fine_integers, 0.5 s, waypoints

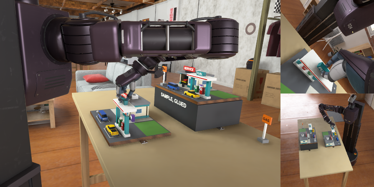R 306 -145 982, 18 19 -97, -72 70 0, 3, tips 13 28 104, 13 50 105, 6 38 53, -9 36 47, -18 35 43. Base. Camera -328 -465 1187, 90 36 -25, 38 -92 3
30610,-14509,98194,-11292,26668,1495,316,1315,2796,10407,1329,4970,10527,551,3774,5287,-889,3568,4671,-1833,3465,4259,0,0,0

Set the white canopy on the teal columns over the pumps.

30627,-14506,97852,-11288,26654,1471,0,1440,3884,10059,1502,3889,10160,546,3726,5310,-908,3589,4638,-1774,3386,4345,-1,0,0
